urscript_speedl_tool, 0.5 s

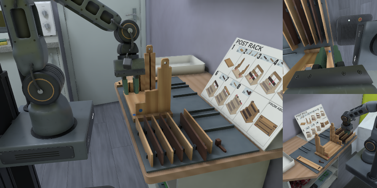R -42 298 677, 5 97 -23, -98 -1 -22, 22. Base. Camera 457, -1 42 91, 100 2 0

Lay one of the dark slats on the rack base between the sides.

speedl(in_tool([0.170, -0.064, 0.146, 0.01, -0.38, -0.01]), a=5)
rq_move(194)
set_base([0.000, 0.000, 0.000])
